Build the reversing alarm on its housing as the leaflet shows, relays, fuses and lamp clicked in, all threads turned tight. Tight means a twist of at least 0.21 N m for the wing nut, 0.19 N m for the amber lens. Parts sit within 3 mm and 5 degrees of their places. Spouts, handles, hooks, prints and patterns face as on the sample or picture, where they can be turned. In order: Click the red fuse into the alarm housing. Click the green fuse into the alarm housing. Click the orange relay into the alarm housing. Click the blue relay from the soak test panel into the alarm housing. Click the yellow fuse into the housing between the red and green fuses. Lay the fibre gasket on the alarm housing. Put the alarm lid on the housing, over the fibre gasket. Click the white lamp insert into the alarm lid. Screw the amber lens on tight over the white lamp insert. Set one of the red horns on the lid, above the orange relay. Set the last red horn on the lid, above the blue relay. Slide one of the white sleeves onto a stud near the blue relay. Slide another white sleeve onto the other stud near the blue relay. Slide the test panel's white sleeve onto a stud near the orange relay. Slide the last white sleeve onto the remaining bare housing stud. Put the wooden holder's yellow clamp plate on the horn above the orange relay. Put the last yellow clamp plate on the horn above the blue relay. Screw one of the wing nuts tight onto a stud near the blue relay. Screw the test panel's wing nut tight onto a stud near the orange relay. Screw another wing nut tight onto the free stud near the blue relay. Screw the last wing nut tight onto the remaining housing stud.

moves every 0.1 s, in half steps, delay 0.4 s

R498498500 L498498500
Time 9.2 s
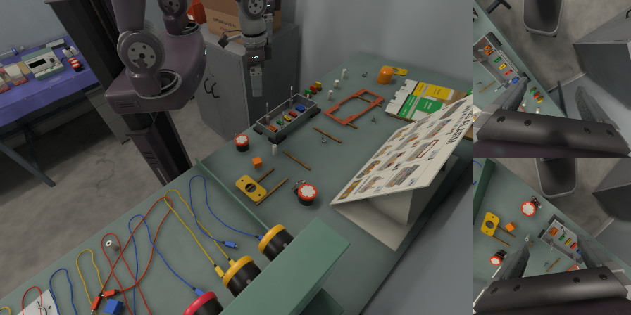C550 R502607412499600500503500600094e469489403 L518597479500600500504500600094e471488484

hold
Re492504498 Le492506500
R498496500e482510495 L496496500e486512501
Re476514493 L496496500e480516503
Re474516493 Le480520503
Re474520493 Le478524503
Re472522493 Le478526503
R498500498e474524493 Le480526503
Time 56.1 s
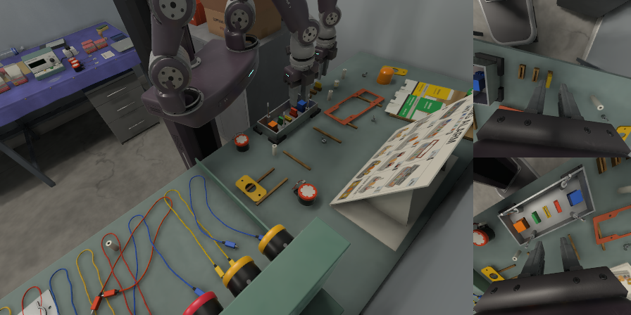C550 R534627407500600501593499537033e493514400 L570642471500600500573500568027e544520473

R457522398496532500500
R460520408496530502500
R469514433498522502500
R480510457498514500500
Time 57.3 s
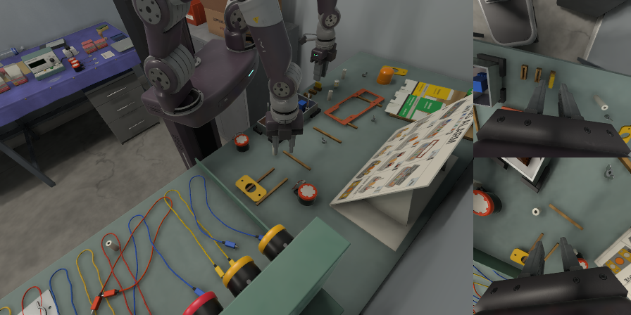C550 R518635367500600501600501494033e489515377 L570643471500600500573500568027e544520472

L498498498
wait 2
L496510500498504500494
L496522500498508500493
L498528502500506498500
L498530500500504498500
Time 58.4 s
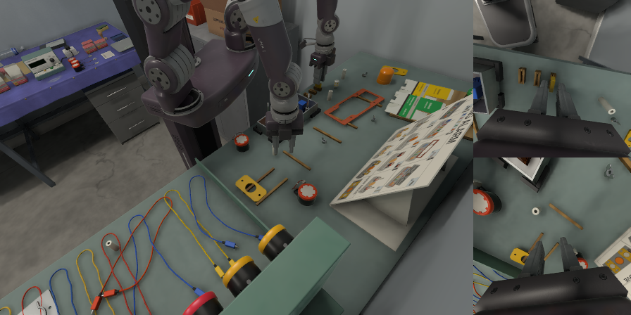C550 R518635367500600501600500494033e489515377 L569649471501600499576500564020e548525472

hold
L498498500500500500480
hold
hold
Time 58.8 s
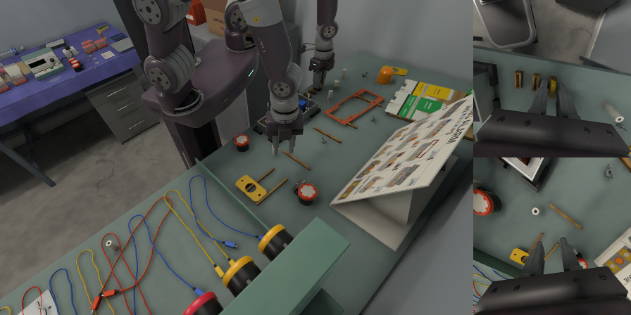C550 R518635367500600501600501494033e489515377 L569652471500600500577500564020e550528472

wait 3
L498482500
L494466496
L481450481
L468442463
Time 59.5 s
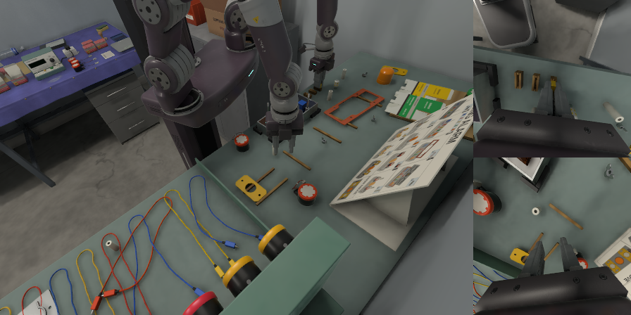C550 R518635367500600501600501494033e489515377 L569652471500600500577500564007e550528472

L451440444
L441444431
L437446427
L435446427
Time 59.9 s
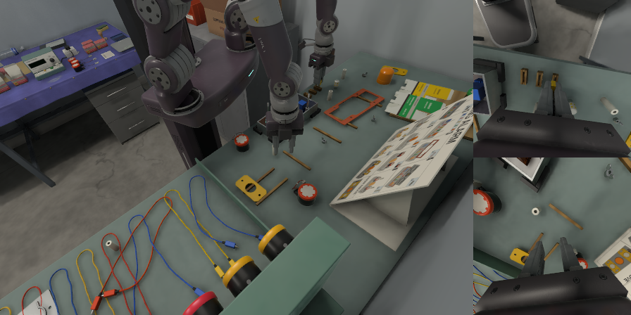C550 R518635367499600500600501494033e489515377 L567644468501600500577500564007e542519470

L434446425498498502500
L436454425
L437482427
L439516429
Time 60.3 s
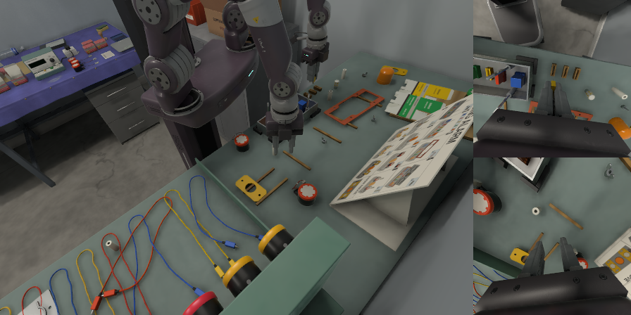C550 R518635367499600501600501494033e489515377 L555632453501600500577499564007e527509461

L445550435
L451570444
L460572456
L470562465
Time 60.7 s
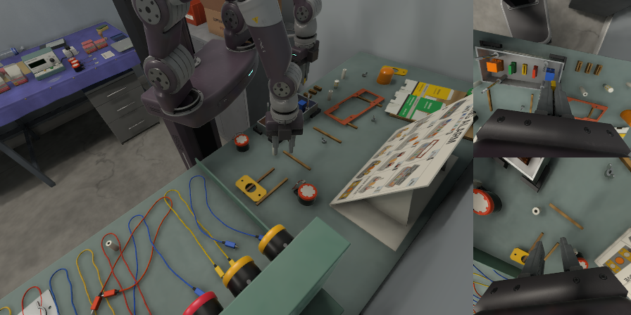C550 R518635367500600500600501494033e489515377 L541625437501600500576499565007e517506454

L481548479
L490534492
L496518498
hold
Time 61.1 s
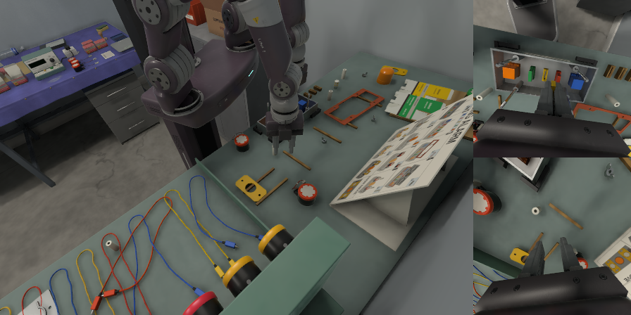C550 R518635367500600501600501494033e489515377 L532640425500600500576500565007e520517439

hold
hold
L498506502
L500512504
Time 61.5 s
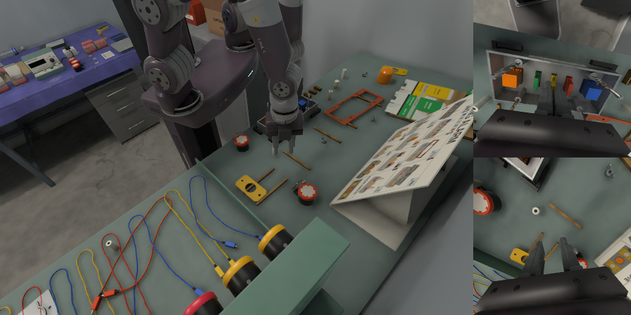C550 R518635367500600501600500494033e489515377 L530646423500600499576500565007e522521435

L500512504
L500510502
L498508500
L498506500
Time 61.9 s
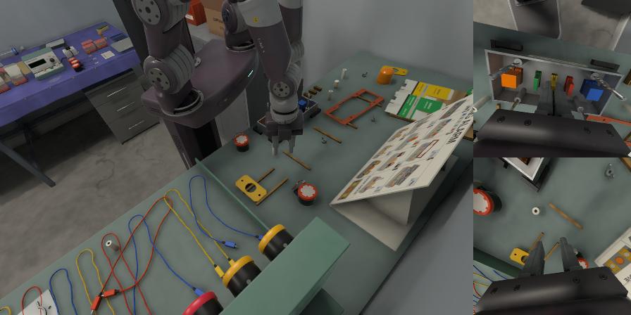C550 R518635367500600501600500494033e489515377 L530648423500600499576500565007e522522435

hold
hold
L498508500
L498514500
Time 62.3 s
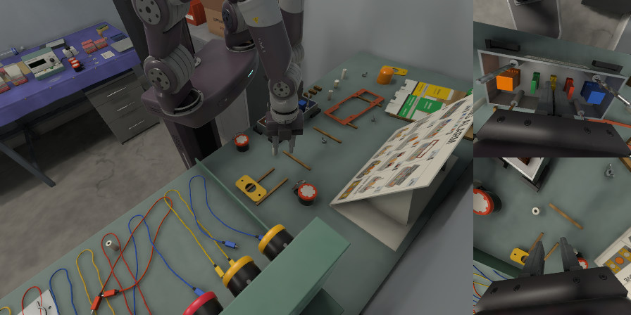C550 R518635367500600501600500494033e489515377 L530650423500600499576500565007e523524434

L498516502
L498516502
L498520502
L498524502
